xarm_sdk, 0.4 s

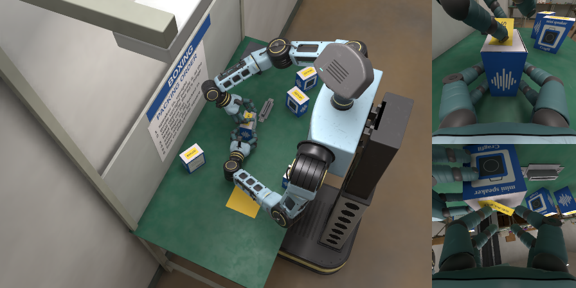R 398 -84 136, -67 -20 -72, 12 -98 15, 35, tips 18 -26 130, 19 25 130, -19 20 131, -19 -20 131. L 398 -41 54, 13 -96 -26, -99 -13 0, 48, tips 19 32 131, 19 -32 131, -19 -32 131, -19 32 131. Base. Camera 11 802 1690, 26 -40 -88, -90 -42 -8
right.set_servo_cartesian([397.8, -84.2, 135.6, 167.9, 42.9, -1.0])
right.set_gripper_position(270)
right.move_thumb(17.8, -26.1, 130.1)
right.move_index(18.6, 25.5, 130.1)
right.move_middle(-18.6, 19.6, 130.7)
right.move_ring(-18.6, -20.2, 130.7)
left.set_servo_cartesian([398.4, -40.8, 54.3, 180.0, -74.9, -82.3])
left.set_gripper_position(364)
left.move_thumb(18.7, 31.8, 130.8)
left.move_index(18.6, -32.3, 130.8)
left.move_middle(-18.6, -32.2, 131.1)
left.move_ring(-18.6, 31.9, 131.0)
base.move(0.0, 0.0, 0.0)

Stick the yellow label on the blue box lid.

right.set_servo_cartesian([397.2, -84.8, 132.7, 167.5, 43.0, -1.4])
right.set_gripper_position(69)
right.move_thumb(18.9, -15.1, 128.7)
right.move_index(18.6, 11.3, 127.9)
right.move_middle(-18.6, 11.2, 128.9)
right.move_ring(-18.6, -10.6, 127.9)
left.set_servo_cartesian([398.8, -40.7, 54.4, 179.8, -75.0, -82.2])
left.set_gripper_position(252)
left.move_thumb(18.7, 26.2, 130.3)
left.move_index(18.6, -21.7, 129.2)
left.move_middle(-18.6, -22.2, 129.4)
left.move_ring(-18.6, 22.0, 129.3)
base.move(0.0, 0.1, 0.0)
